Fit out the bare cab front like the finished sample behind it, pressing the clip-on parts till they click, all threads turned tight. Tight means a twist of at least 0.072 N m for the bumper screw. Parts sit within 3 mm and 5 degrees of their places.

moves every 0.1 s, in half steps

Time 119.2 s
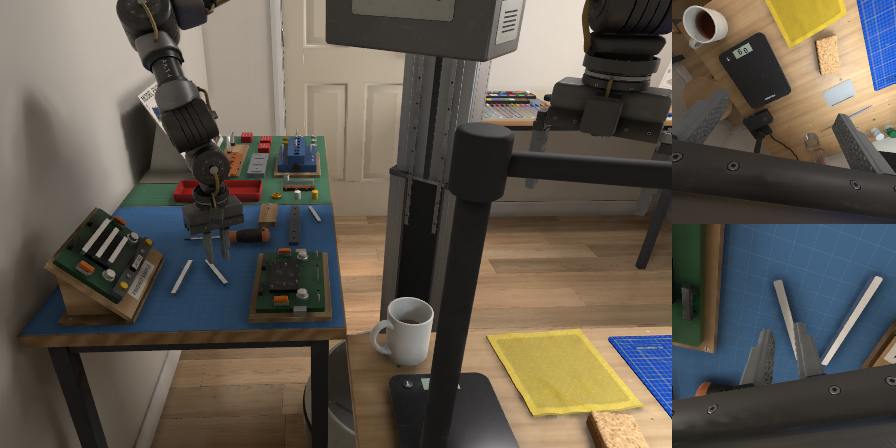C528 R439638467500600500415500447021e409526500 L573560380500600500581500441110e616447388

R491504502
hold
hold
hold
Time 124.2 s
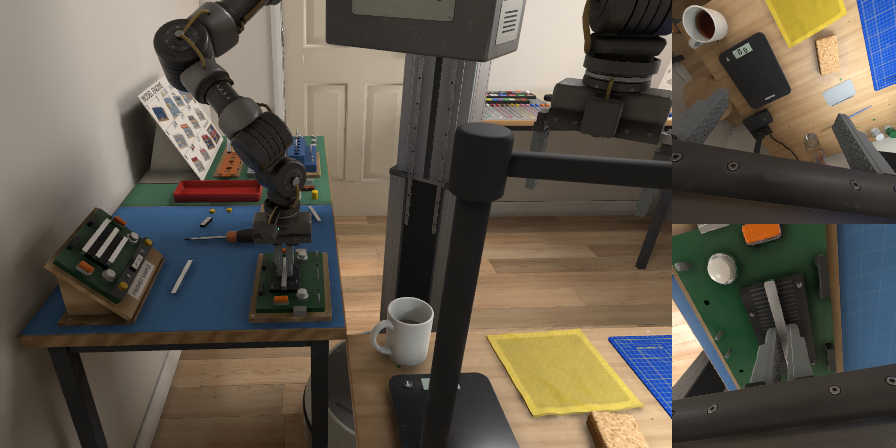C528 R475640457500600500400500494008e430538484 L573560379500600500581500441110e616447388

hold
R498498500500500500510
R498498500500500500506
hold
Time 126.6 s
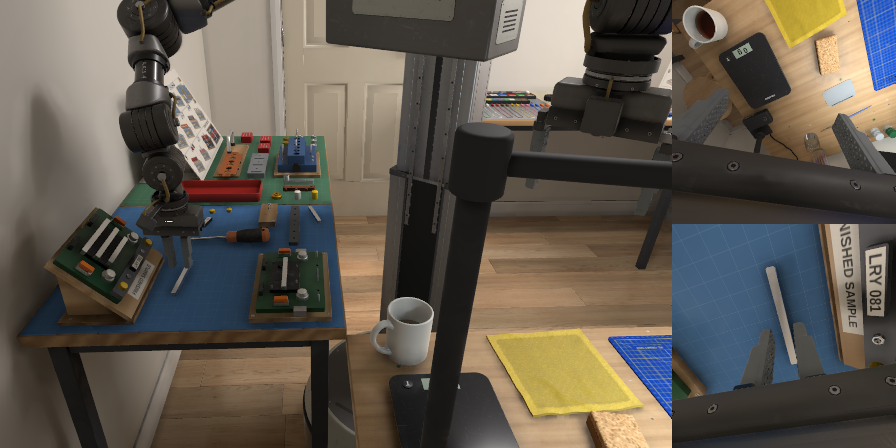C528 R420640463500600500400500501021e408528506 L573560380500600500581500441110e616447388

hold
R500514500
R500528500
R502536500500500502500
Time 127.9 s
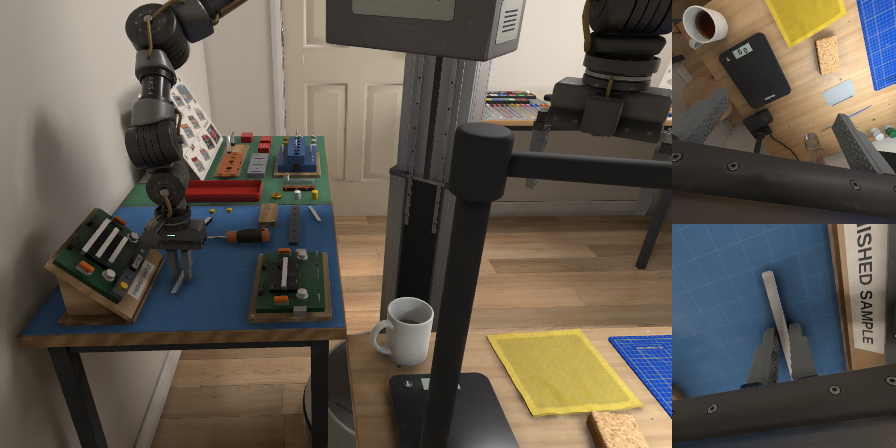C528 R420648462499600500400499501013e411533504 L573560380500600500581500441110e616447388

hold
R500496500
R502484500
R506466500e485474500
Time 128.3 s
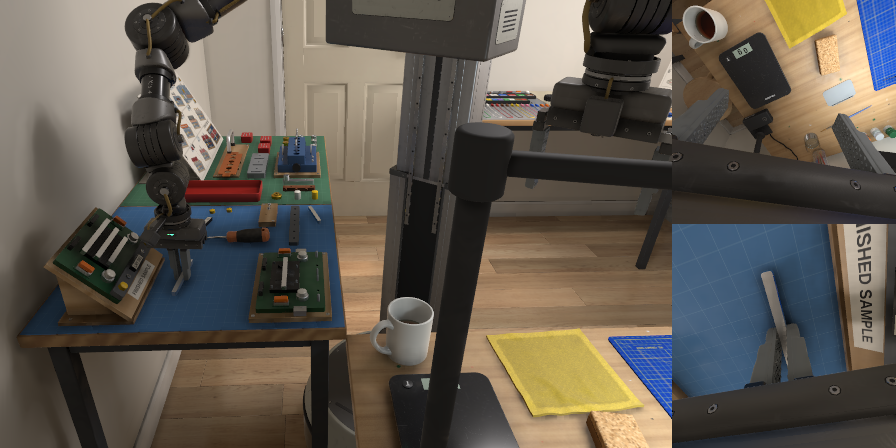C528 R420647462499600500400499501008e411532504 L573560380500600500581500441110e616447388

R530446497e482462497
R555436494500498500500
R585448489500496500500
R605470486502496499500
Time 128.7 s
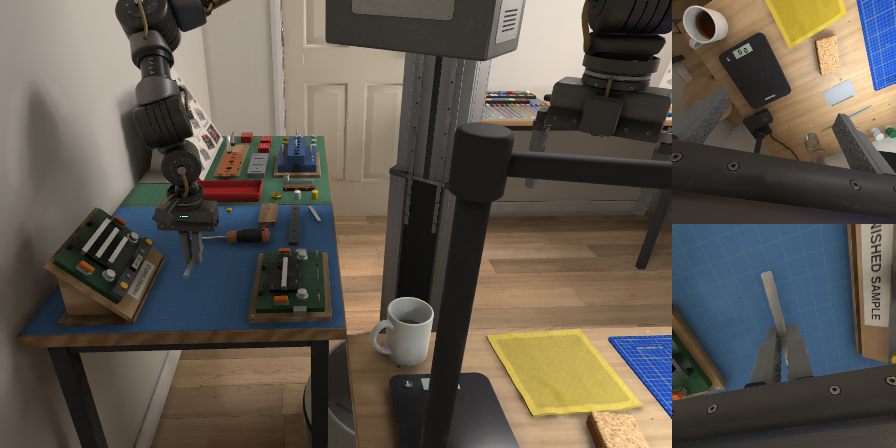C528 R430636461499600499400499500008e408526503 L573560380500600500581500441110e616447388

R618486483502496499500
R620496483500496500500
R620500483500494500500
R613502486
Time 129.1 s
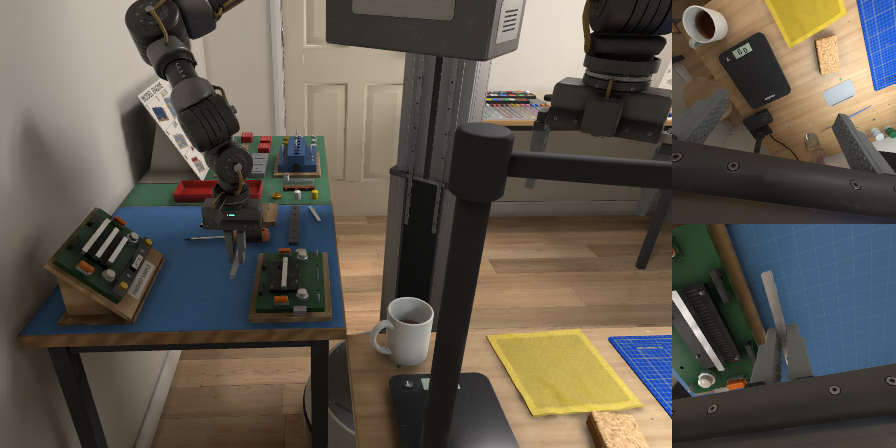C528 R453634458499600500400499497008e417530493 L573560379500600500581500441110e616447388

R594506489500496500500
R570510491
R538516495500498500500
R515518498
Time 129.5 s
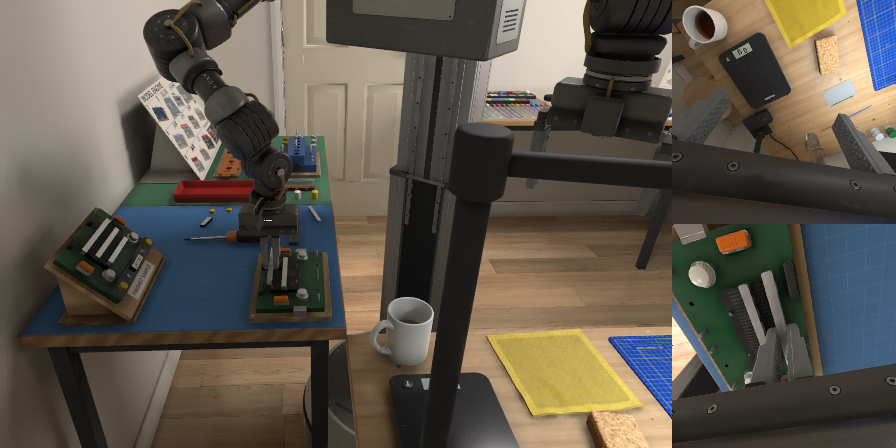C528 R468636456499600500400499495008e426535486 L573560380500600500581500441110e616447388

hold
R500506502
hold
hold
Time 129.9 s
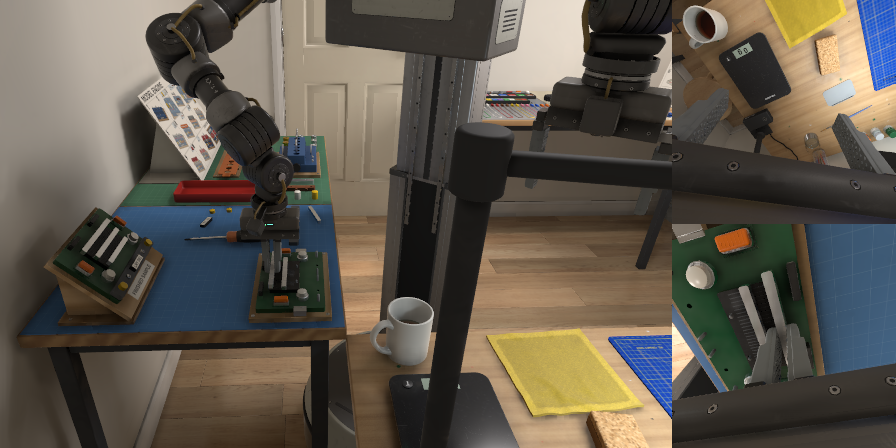C528 R468638456499600500400499495008e426536486 L573560380500600500581500441110e616447388

hold
R500502500
R500504500500498498500
R500506500
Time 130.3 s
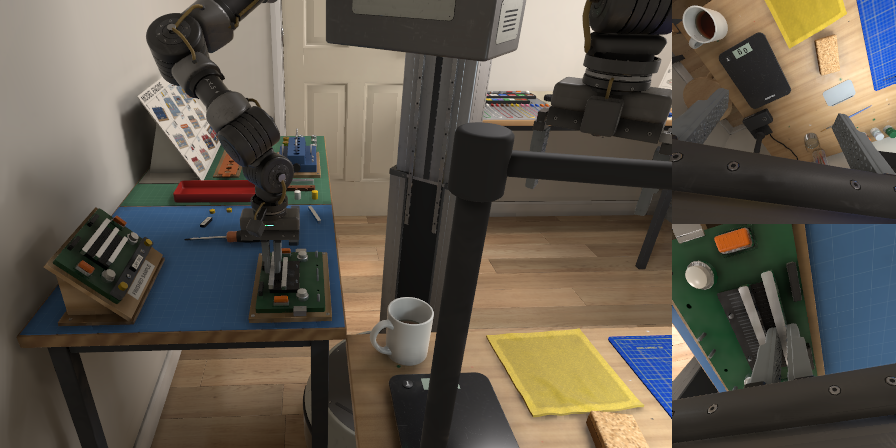C528 R469638456500600500400500494008e426536487 L573560380500600500581500441110e616447388

R500508500
R500510500
R500514500
R500518500
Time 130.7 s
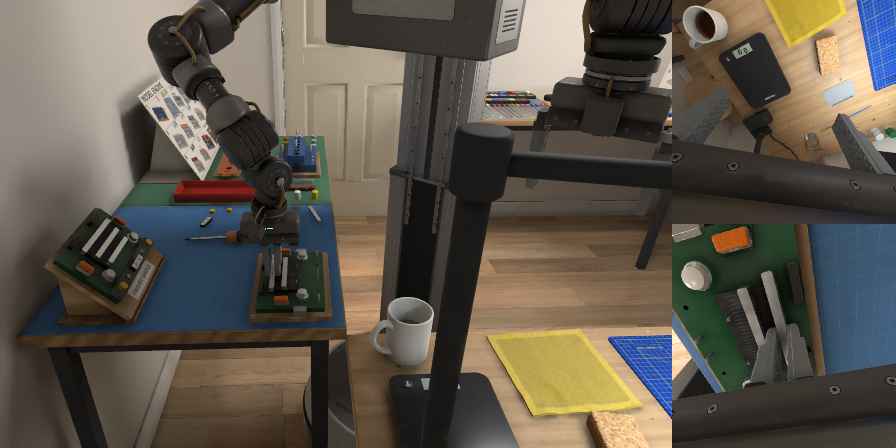C528 R469640456500600500400500494008e427537487 L573560380500600500581500441110e616447388

R500520500
hold
R500520502
hold
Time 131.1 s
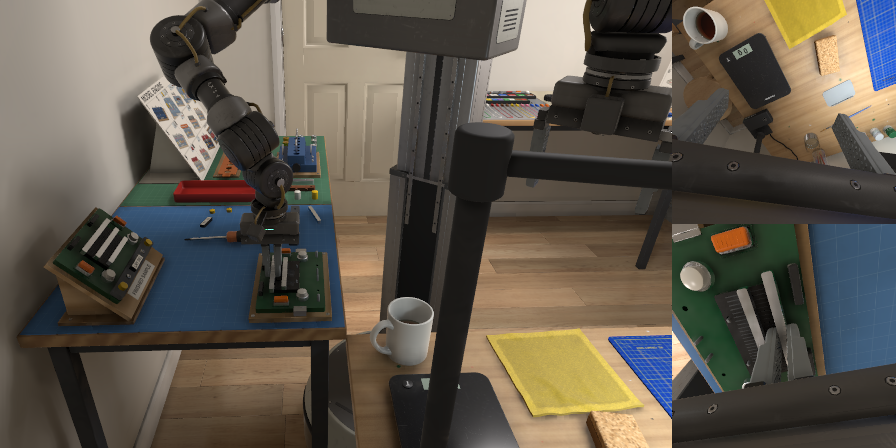C528 R469640456500600500400500494008e427537487 L573560380500600500581500441110e616447388

hold
hold
R500510502
R500500502
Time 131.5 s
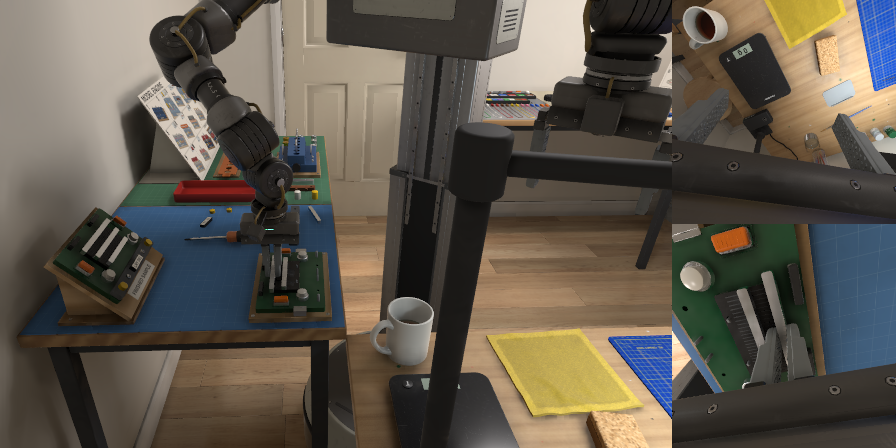C528 R469640456500600500400500494008e427537487 L573560380500600500581500441110e616447388

R500496500500500500500
hold
hold
hold
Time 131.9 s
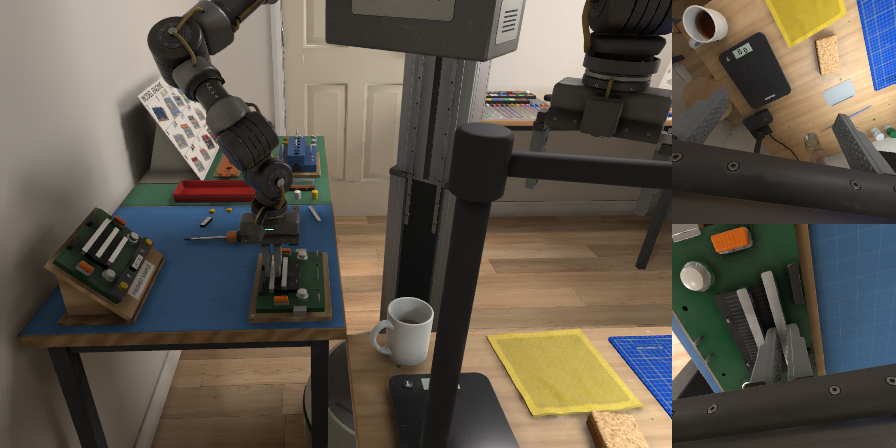C528 R469640456500600500400500494008e427537487 L573560380500600500581500441110e616447388

hold
R500496500500500500510
R500496500500500500506
hold
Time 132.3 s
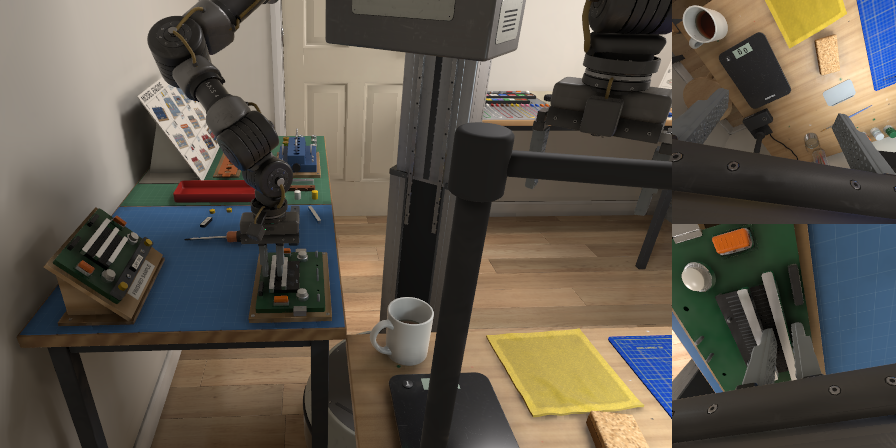C528 R469640456500600500400500494018e427537487 L573560379500600500581500441110e616447388

hold
hold
hold
R500494500
